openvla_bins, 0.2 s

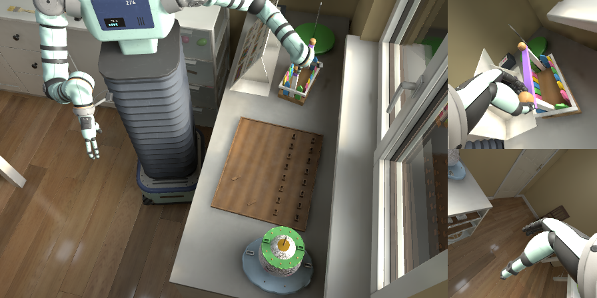R -419 -18 1243, 3 52 85, 4 85 -52, 81, tips 13 -10 103, 18 89 104, 3 90 105. L 318 -344 1602, 3 52 85, -6 85 -52, 24, tips 13 -21 104, 18 -57 105, 3 -58 105. Base. Camera 1405, -3 -52 -85

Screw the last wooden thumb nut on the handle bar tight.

128 128 128 128 128 128 255 128 128 128 128 128 128 128 128 128 128 128 128 128 128 128 27 128 129 129 128 128 128 129 127 129 128 128 128
